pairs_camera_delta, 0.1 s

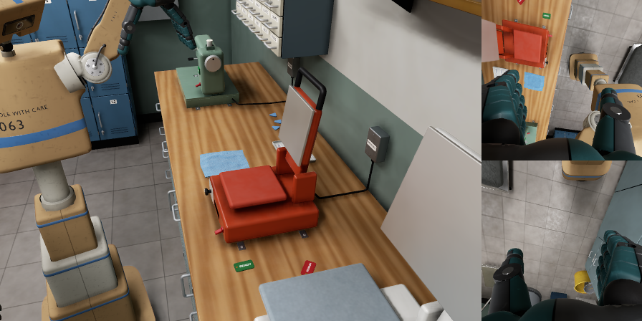R -649 386 856, 1 83 55, 90 -25 36, 156, tips 0 -96 181, 43 93 184, 14 93 184, -14 93 184, -43 93 184. L -243 -341 1121, 1 83 55, -90 25 -36, 156, tips 0 97 180, 43 -93 183, 14 -93 183, -14 -93 183, -43 -93 183. Camera 1002, -1 -83 -55

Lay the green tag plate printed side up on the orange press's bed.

R: position x=+0 y=+0 z=+0 | L: position x=+3 y=+5 z=-2 rotation rx=-0.7 ry=-0.6 rz=+0.5
